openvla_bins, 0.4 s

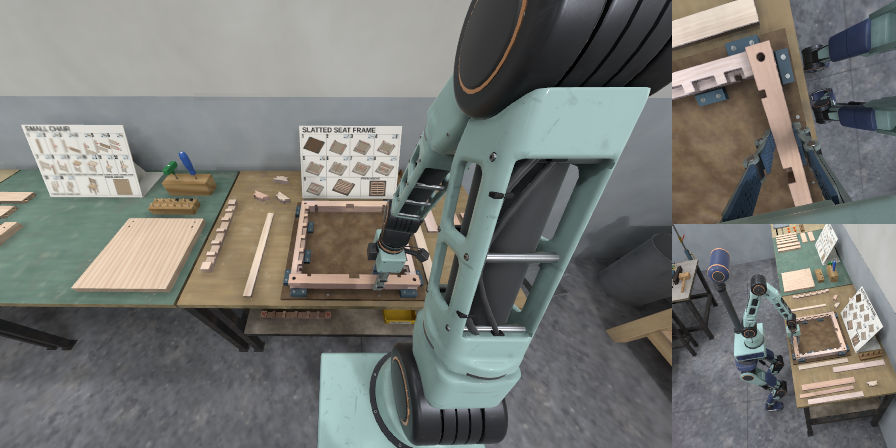R 126 167 683, -4 66 75, 0 76 -66, 31. Base. Head 0 49. Camera 689, 0 -66 -75

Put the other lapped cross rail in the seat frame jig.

127 132 133 128 131 126 42 128 128 128 128 128
